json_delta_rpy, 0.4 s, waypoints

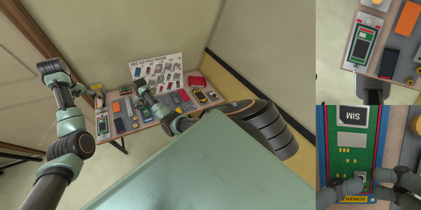R 567 -198 38, 1 8 -100, 12 99 9, 9, tips 0 -14 130, 12 13 131, -12 13 131. L 626 89 244, 0 0 -100, 0 -100 0, 126, tips 0 75 145, 12 -74 147, -12 -74 147. Base. Head -35 55. Camera 114 -41 735, 46 -32 -82, -57 -82 0

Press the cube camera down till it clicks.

{"right": {"position": {"x": 2.4, "y": 3.4, "z": -14.7}, "rotation": {"roll": 1.8, "pitch": 0.0, "yaw": 0.5}, "thumb": {"thumb_x": 0.0, "thumb_y": 0.2, "thumb_z": 0.1}, "index": {"index_x": 0.0, "index_y": -0.7, "index_z": 0.3}, "middle": {"middle_x": 0.0, "middle_y": -0.1, "middle_z": 0.1}}, "left": {"position": {"x": -0.1, "y": -0.2, "z": 0.1}, "rotation": {"roll": 0.0, "pitch": -0.1, "yaw": 0.0}}, "base": {"forward": -0.1, "left": 0.1, "turn_left": 0.0}, "head": {"pan": 0.1, "tilt": -0.1}}
